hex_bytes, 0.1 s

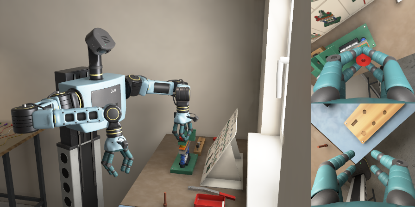R -148 590 1218, 9 99 -15, -84 -1 -54, 31, tips 19 -24 131, 19 24 131, -19 24 131, -19 -24 131. L 122 623 1641, 0 100 0, -69 0 -73, 0, tips 20 5 129, 19 -8 129, -19 -11 130, -19 12 131. Base. Camera 1581, 0 26 96, 100 2 0

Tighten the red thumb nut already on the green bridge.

800800800800800800B728008008008008008008008008008008008008058017FA804803A6DFEC8058108078007EB8048007EB80A800816807800800800
